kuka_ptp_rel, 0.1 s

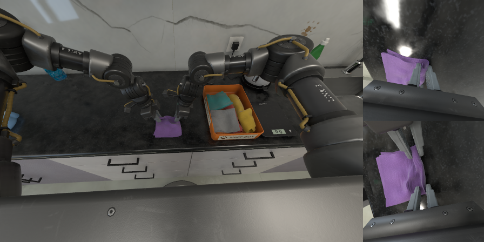R joints 92 12 -101 101 -62 0 89, 482 1 17, 0 30 -96, 100 -1 0, 15. L joints 106 21 -124 111 -42 5 -92, 483 93 19, 0 -29 -96, 100 0 0, 15. Torso joints 690. Base. Head -3 56. Camera 119 -4 523, 56 -3 -83, -5 -100 0

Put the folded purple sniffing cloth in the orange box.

R: GRIP(13.6)
L: GRIP(13.7)
